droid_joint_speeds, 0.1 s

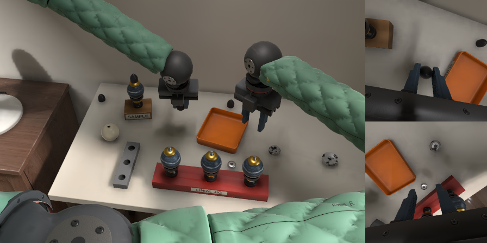R joints 87 68 -94 116 -94 84 -108, 676 -393 155, -1 0 -100, -41 -91 0, 39. L joints 106 3 -124 98 81 -60 109, 751 -163 101, 34 7 -94, 20 -98 0, 24. Torso joints 713. Base. Camera -78 -430 913, 67 21 -71, 28 -96 -2

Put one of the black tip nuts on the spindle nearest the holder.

[0.00, -0.08, 0.01, -0.38, 0.04, -0.01, -0.30, 0.65, 0.17, 0.00, 0.11, 0.46, -0.06, -0.06, 0.17, 0.87, 0.003, 0.000, 0.000, 0.00]
